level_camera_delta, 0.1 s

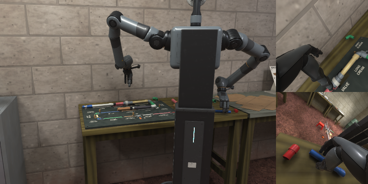R 638 520 1645, 0 100 -1, -13 -1 -99, 34, tips 17 21 124, 26 72 124, 6 71 125, -13 40 67. L -66 362 1828, -1 100 0, 1 0 -100, 96, tips 17 13 122, 29 -106 123, 6 -107 125, -18 -107 121. Base. Camera 543, 0 23 97, 100 0 0

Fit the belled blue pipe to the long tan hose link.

R500507500500500500491t500505500i500496500m500495500r500500500 L500500500 B500500500
